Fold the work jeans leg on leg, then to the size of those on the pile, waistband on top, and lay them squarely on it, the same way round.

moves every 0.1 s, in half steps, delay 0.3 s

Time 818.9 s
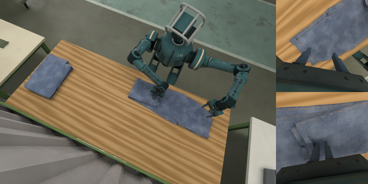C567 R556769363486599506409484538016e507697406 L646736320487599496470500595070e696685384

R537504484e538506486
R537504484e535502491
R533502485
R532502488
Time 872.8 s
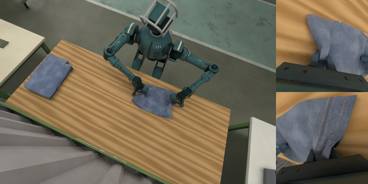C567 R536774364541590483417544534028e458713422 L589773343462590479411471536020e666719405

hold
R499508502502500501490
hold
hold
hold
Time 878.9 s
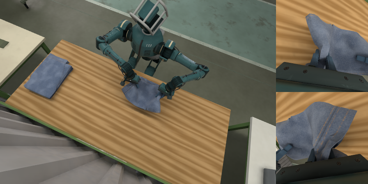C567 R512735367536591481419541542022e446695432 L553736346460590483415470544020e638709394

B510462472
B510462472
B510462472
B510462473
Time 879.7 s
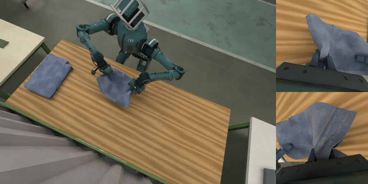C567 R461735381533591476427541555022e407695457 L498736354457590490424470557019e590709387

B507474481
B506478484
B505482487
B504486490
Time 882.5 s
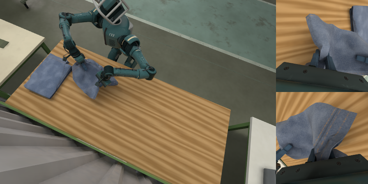C567 R410735399528591470438541567022e369695485 L442736366456590497435470570019e536709383

B508492490
B507492490
B507492491
B507493491
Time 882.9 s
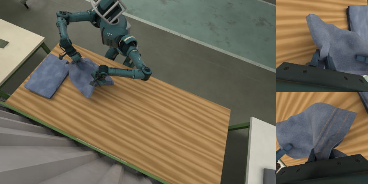C567 R403735401527591469440541569022e364695488 L433736367456590499437470572019e528709382

B507493491
B507493492
B506493493
B506494493
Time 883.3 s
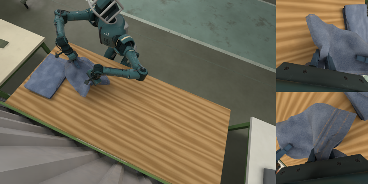C567 R394735404526591469442541570022e358695492 L424736368456590500439470574019e518709380

B506494493
B505495493
B504495494
L502498501498500501500 B504496495
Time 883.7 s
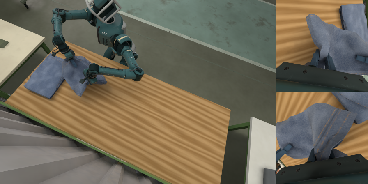C567 R389735406525591468443541572022e354695495 L417736370456590501441470575019e512709379

B504497496
L500498500 B503497497
B502498497
B501498498
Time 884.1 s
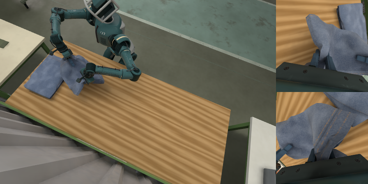C567 R385735407525591468444541572022e352695497 L413736371456590501442471576019e508709379

hold
hold
hold
R500498500500500500500
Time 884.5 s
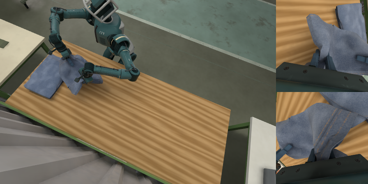C567 R383735408525591468445541573022e350695498 L411736371456590501443471577019e506709379

hold
hold
R501498502
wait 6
R500498500500500500500
hold
hold
R501498502
hold
hold
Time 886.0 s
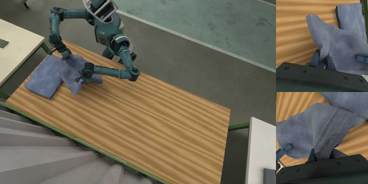C567 R383735408524591468444541572022e350696497 L411736371456590501443471577019e506709379

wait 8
B501499500
B502495498
B505488496
L499498502 B508482495
B511477493
B513472491
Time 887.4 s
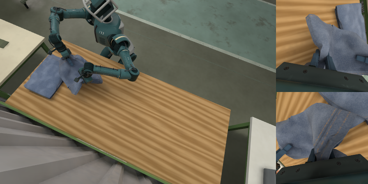C567 R382735409524591468445540573022e350696498 L410736372456590501443471577019e505709379

B514468490
B515466490
B516465490
B516464489
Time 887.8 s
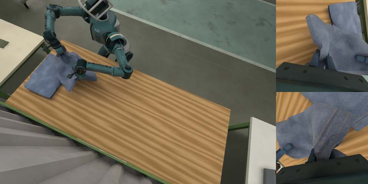C567 R369735416524591467446541574022e340696505 L396736379456590502445471578019e493709383

B515464489
B515466490
B514469491
B512473491
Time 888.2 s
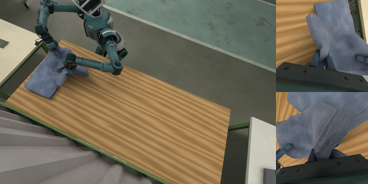C567 R352735427523591466449541576022e326696517 L378736389456590504447471580019e475709390

L502498499 B510478493
B508483495
B505489497
hold
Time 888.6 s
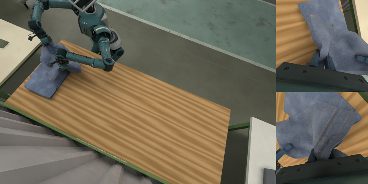C567 R337735437522591466451541577022e314696528 L362736398456590505449471581019e459709396

hold
hold
hold
hold
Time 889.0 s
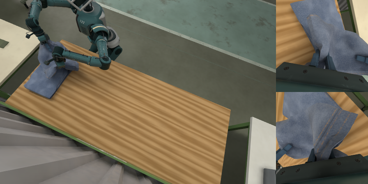C567 R333735440521591465451541577022e309696532 L358736401456590505450471582019e453709399

R500498500500500500500
hold
hold
R501498502
hold
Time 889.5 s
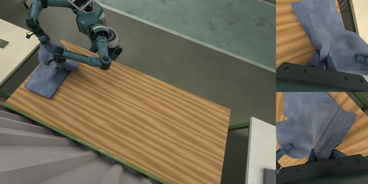C567 R334735439521591466451541577022e309696532 L358736400456590505450471581019e453709399

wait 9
R500498500500504500500 L498500499500502500500
R500498500499506498500 L495500495500504500500
R499498498499508498500 L492500492498506499500
R498498499500508500500 L490498492498508499500
R499498496500508500500 L487498491498508499500
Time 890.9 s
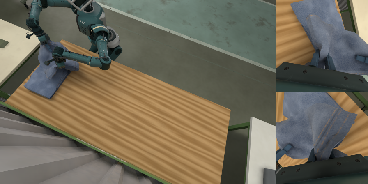C567 R334735439521591465452541578022e309696532 L358736400456590506451471582019e453709399

R499498496500510500500 L487498489496508499500
R499498496500510500500 L486498487495510497500
R499498496499512498500 L484498488495512497500
R498498494499512498500 L482500486495512497500
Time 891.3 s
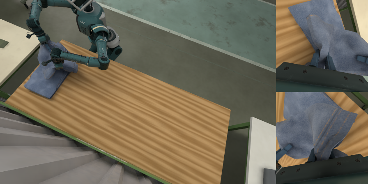C567 R333736438519591464458541581022e310695532 L355736398458591506455473585019e449708398

R498498492500512500500 L479500485496512499500
R498498492500514500500 L479498485494514500500
R498498492500516500500 L477498483493514498500
R498498492500516500500 L477498483493514498500
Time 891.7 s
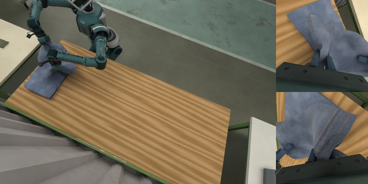C567 R333736437517591462464541584021e310695531 L351737395460592507462477589019e445707398

R497498490498516501500 L475500484493516498500
R497498490498516501500 L475500482494516500500
R497500490500516500500 L473500482494516500500
R499500488499518498500 L473498482492516500500
